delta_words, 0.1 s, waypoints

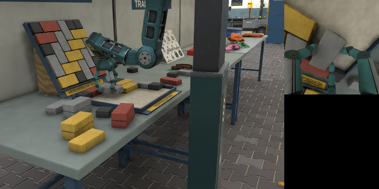R -173 358 1293, 1 100 2, -49 2 -87, 63, tips 0 -52 152, 29 17 150, -29 17 150. Base. Camera 414, -1 29 96, 100 2 0

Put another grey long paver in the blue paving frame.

R down 7 tipnear 1 close 15t500534492i483481491m515482492 B500500500
